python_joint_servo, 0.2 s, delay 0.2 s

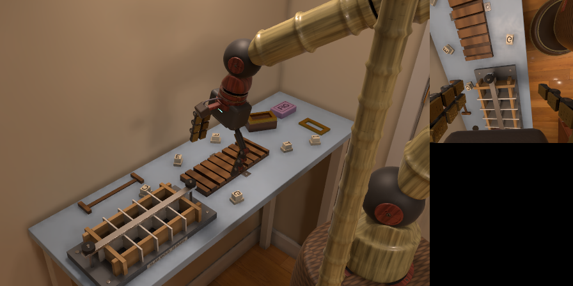R joints -39 -21 27 117 0 45 115, 352 261 192, 17 13 -98, -95 -23 -19, 132. Torso joints 142. Camera -440 662 834, 74 -37 -56, -44 -90 2
arm.servo_j([-0.682, -0.373, 0.470, 2.037, -0.006, 0.794, 2.012])
arm.gripper.move(0.132)
torso.move(0.142)

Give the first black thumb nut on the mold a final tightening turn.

finish()
